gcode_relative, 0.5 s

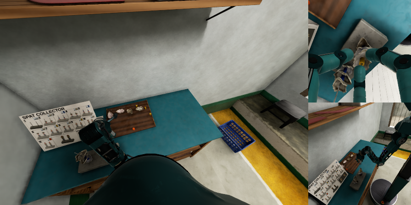R 370 245 235, 6 8 -100, -96 -27 -8, 22, tips 0 -20 152, 17 10 153, -16 9 153. Base. Camera 107 -7 826, 64 -6 -77, -10 -100 0

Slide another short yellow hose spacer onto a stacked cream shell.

G91 G1 X77.4 Y-78.1 Z-47.2 A1.0 B-1.0 C-19.4 S25.4
M100 (thumb) 0.0 -1.0 -0.1
M100 (index) 0.8 1.2 0.4
M100 (middle) -0.9 1.1 0.4
